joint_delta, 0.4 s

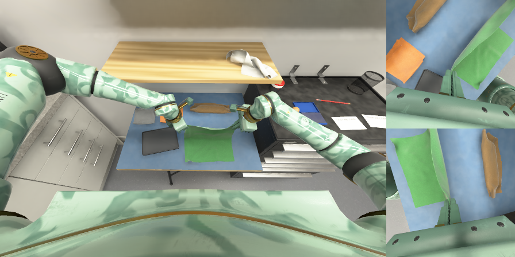R joints 36 45 -51 105 -151 89 108, 441 -204 956, 19 25 -95, 98 0 20, 2. L joints 92 19 -125 98 -123 46 -165, 441 44 956, 19 -25 -95, -89 -44 -7, 2. Torso joints 464. Base. Head 0 58. Camera 100 0 1486, 53 0 -85, 0 -100 0

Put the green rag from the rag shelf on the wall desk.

R466513500518497485513498 L484497488524456501530498 B500500500
